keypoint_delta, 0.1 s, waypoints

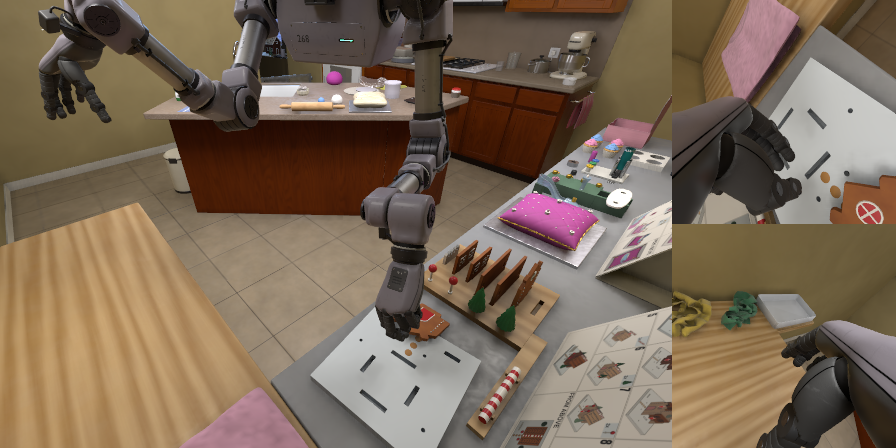R -492 172 620, -2 100 -9, -96 0 26, 96, tips 15 -12 123, 26 105 124, 5 106 125, -16 106 122, -40 102 103. L 130 523 402, 37 92 -9, 66 -20 72, 18, tips 15 -30 124, 22 -64 125, 5 -62 125, -11 -41 63, -27 -39 58. Base. Camera 630, -1 57 82, 100 1 0

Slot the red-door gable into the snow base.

R500501500 L498510495507495525498504515t500504500i500498500m500494501r500500502l500501502 B500500500
